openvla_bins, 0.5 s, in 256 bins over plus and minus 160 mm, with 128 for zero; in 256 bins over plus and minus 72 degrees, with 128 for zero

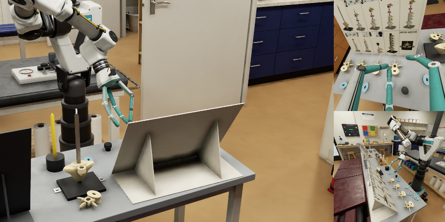R -143 33 1673, 45 89 -7, -89 45 4, 41, tips 0 -9 200, 55 31 200, -8 4 200. Base. Camera 849, 4 -92 -40

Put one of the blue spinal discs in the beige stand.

119 152 191 144 117 122 60 128 128 128 128 128 128 128 128 128 128 128 128
